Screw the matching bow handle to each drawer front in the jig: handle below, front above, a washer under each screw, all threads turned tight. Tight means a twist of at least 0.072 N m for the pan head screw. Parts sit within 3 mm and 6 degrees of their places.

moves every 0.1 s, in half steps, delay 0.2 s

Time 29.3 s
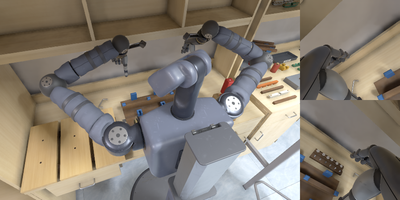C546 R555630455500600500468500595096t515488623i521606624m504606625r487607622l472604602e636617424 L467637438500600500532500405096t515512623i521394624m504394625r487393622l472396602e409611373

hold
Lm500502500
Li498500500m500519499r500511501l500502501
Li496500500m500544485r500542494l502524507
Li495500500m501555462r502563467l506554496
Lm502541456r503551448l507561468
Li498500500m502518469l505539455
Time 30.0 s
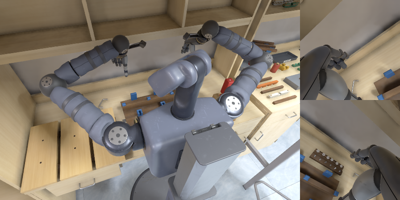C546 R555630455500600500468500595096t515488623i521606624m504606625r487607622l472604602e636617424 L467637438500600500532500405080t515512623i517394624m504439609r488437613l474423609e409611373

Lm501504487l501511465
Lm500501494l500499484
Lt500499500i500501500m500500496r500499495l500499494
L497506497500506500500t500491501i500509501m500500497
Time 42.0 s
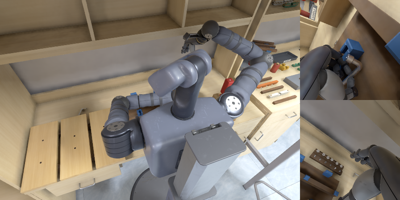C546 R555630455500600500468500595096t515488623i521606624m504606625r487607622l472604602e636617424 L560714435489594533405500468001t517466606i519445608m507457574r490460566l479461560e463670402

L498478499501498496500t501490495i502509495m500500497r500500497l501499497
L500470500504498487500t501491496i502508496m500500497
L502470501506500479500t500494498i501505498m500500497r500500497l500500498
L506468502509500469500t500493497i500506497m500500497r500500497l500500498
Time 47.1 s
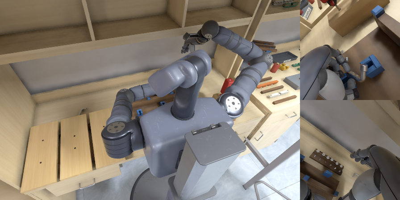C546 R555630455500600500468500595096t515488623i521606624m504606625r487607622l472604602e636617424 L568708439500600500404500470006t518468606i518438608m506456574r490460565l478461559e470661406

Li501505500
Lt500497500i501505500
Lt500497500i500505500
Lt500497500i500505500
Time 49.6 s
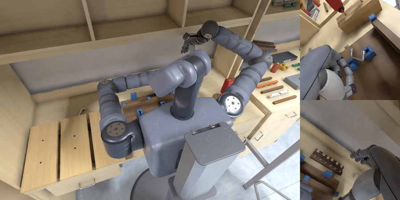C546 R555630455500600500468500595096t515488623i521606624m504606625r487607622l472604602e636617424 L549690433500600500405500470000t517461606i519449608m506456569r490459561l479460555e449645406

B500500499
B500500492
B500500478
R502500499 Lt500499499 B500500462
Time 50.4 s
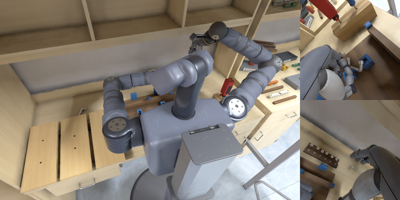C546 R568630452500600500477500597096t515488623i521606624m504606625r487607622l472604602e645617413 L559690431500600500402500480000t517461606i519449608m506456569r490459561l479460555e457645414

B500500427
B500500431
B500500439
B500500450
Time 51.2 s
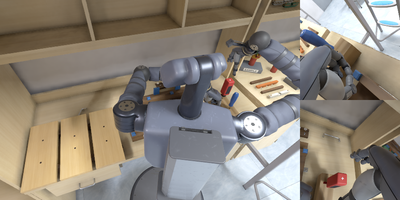C546 R611630431500600500514500599096t515488623i521606624m504606625r487607622l472604602e668617366 L595690414499600500401500517000t517461606i519449608m506456568r490459561l479460555e494645436

hold
hold
hold
hold
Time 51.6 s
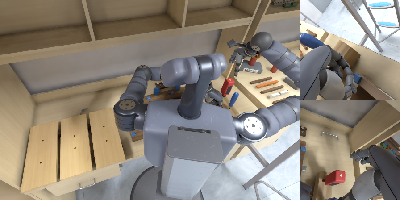C546 R611630431500600500515500599096t515488623i521606624m504606625r487607622l472604602e668617366 L594690414500600500402500518000t517461606i519449608m506456568r490459561l479460555e493645436

R500494500 L500496500
R498486499e500486500 L500486500e500486500
R498474499e500472500 L500472500e500472500
R500462500e500462500 L498460499e500460500
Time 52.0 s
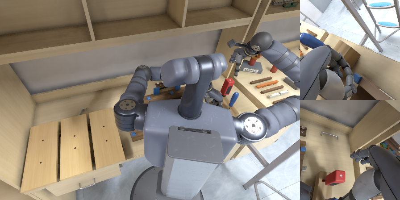C546 R611630431500600500515500599096t515488623i521606624m504606625r487607622l472604602e668617366 L594690414500600500402500517000t517461606i519449608m506456568r490459561l479460555e493645436

R501452498e499458502 L498454499e500456500
R500446500e499452502 L500448500e500452500
R500450500e499452502 L500448500e500452500
R500452500e500452500 L500452500e500452500
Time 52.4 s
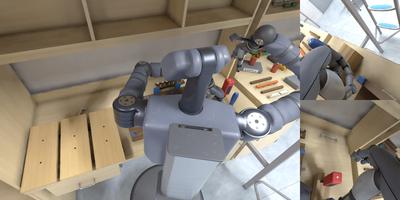C546 R611620431500600500515500599096t515488623i521606624m504606625r487607622l472604602e668607366 L594681414500600500402500517000t517461606i519449608m506456568r490459561l479460555e493635436

R498452499e500452500 L500452500e500452500
R498454499e500454500 L500454500e500454500
R500456500e500456500 L500454500e500456500
R500456500e501456498 L500456500e500456500
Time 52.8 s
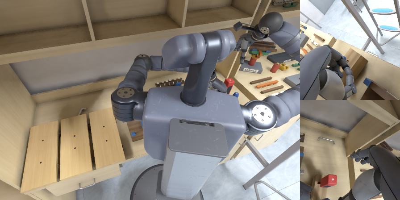C546 R611611431500600500515500599096t515488623i521606624m504606625r487607622l472604602e667599367 L594671414500600500402500517000t517461606i519449608m506456568r490459561l479460555e493627437

R500456500e500458500 L500458500e500458500
R500460500e500460500 L498462499e500460500
R500460500e500460500 L498460499e500460500
R500460500e501460498 L500460500e500460500
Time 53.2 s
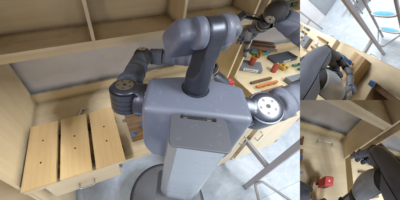C546 R611601431500600500515500599096t515488623i521606624m504606625r487607622l472604602e667587367 L595661414500600500402500518000t517461606i519449608m506456568r490459561l479460555e493616437

R501462498e501462498 L500462500e500462500
R499462498e500462500 L500462500e500462500
R498462499e500462500 L500462500e500462500
R500464500e500464500 L500464500i501501499e500464500
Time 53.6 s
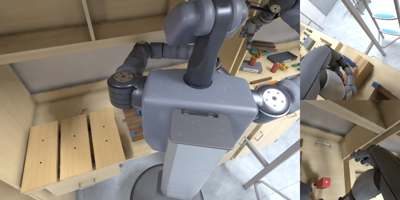C546 R611593431500600500515500599096t515488623i521606624m504606625r487607622l472604602e667581366 L594653414500600500402500518000t517461606i519449608m506456568r490459561l479460555e493609437

R500470500e502466499 L498470499e500468500
R500480500e503474497 L500482500e500476500
L500494500i500502499
hold
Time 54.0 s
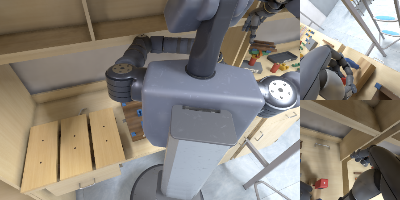C546 R611586431500600500515500599096t515488623i521606624m504606625r487607622l472604602e668573366 L594646414500600500402500518000t517461606i520449608m506456568r490459561l479460555e493602436

L500498500
hold
hold
L496514491504490501500t500499499i500501499
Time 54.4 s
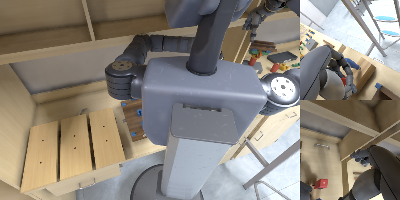C546 R611585431500600500515500599096t515488623i521606624m504606625r487607622l472604602e668572366 L594645414500600500402500518000t517461606i520449608m506456568r490459561l479460555e493600436

L494532484509478505500t500504501i499496500m500500502r500500501l500501501
L490548476512466508500t500510500i498488500m500501503r500501503l501501503
L489558474514458508500t500511500i498484500m500500505r500502503l500501504
L487566473517454507500t500509500m500501503r500501503
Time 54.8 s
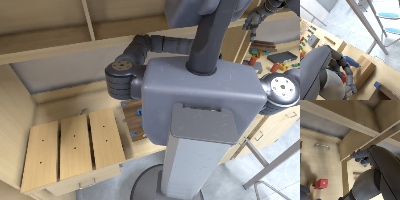C546 R611585431500600500515500599096t515488623i521606624m504606625r487607622l472604602e668572366 L594649413498600503401498510000t517461606i519448608m506456569r490459561l478460555e494600436

L483570478519452508500m500500502r500500502l500500502e535552481
L480572490519450508500m500499501e529582471
L477572502519450508500i500501500m500499501r500499501e524600461
L473572515521450508500i500501500e515600456
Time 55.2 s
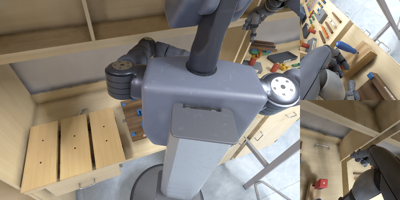C546 R611585431500600500515500599096t515488623i521606624m504606625r487607622l472604602e668572366 L591662408490599512403493477013t517473606i517432608m506457573r490461565l478461559e500607434

L467572526520450510500e506596452
L462572543518450509500e493596446
L459572555518450509500e486594442
L457570562518452509500e482586439
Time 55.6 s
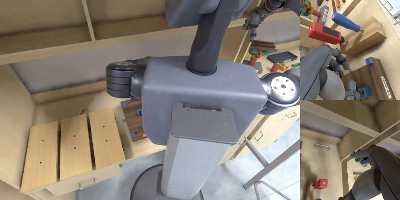C546 R611585431500600500515500599096t515488623i521606624m504606625r487607622l472604602e668572366 L585677411478596520418493443014t517473607i517433608m506456574r490460566l479461560e503627425

L457566561516458509500e486564448
L464552552514466508500
L474536538511476505500
L488520521506488502500
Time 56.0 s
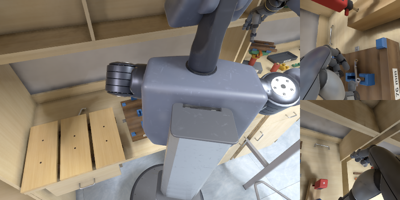C546 R611585431500600500515500599096t515488623i521606624m504606625r487607622l472604602e668572366 L574693424464591521446497416014t517473607i517433608m506456574r490460566l479461560e500646412

L496508507502496501500
hold
hold
hold
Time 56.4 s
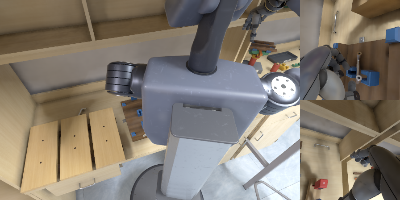C546 R611585431500600500515500599096t515488623i521606624m504606625r487607622l472604602e668572366 L572697428461589521453500412014t517473607i517433608m506456574r490460566l479461560e500647411

L493516504e491514489
L485530508e481524480
L483534508e480522482
L486528506
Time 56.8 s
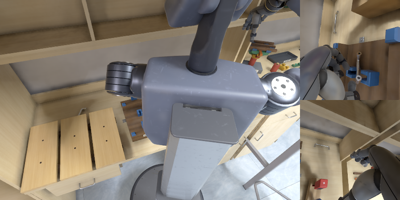C546 R611585431500600500515500599096t515488623i521606624m504606625r487607622l472604602e668572366 L572698429461589521453500412014t517473607i517433608m506456574r490460566l479461560e499648410

L488524505
R500500500 L490520505
hold
hold
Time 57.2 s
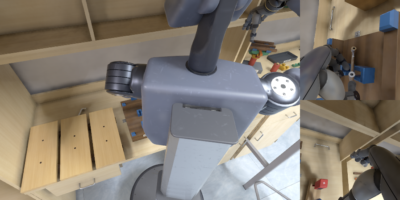C546 R611585431500600500515500599096t515488623i521606624m504606625r487607622l472604602e668572366 L568704430460589521453500412014t517473607i517433608m506456574r490460566l479461560e496651408

hold
L500500500t500495500i500505500
hold
Li500505500
Li500505500
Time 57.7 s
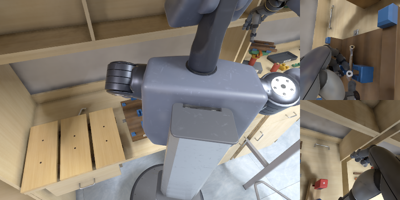C546 R611585431500600500515500599096t515488623i521606624m504606625r487607622l472604602e668572366 L568706430461589521453500412012t517472607i517434608m506456574r490460566l479461560e495651408

Lt500499500i500505500
Lt500498500i500505500
Lt500497500i501505500
Li500501500
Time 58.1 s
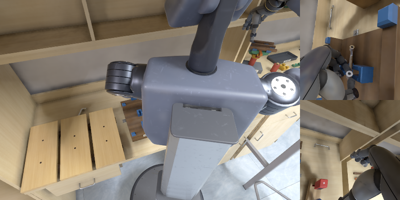C546 R611585431500600500515500599096t515488623i521606624m504606625r487607622l472604602e668572366 L568706431461589521453500412005t517468607i518440608m506456574r490460566l479461560e495651408

Lt501497498i501504497m500500499r500500499l500500499
Lt502492495i502509494m500500497r500500497l501500497
Lt502489493i503512492
Lm500500497r500500497
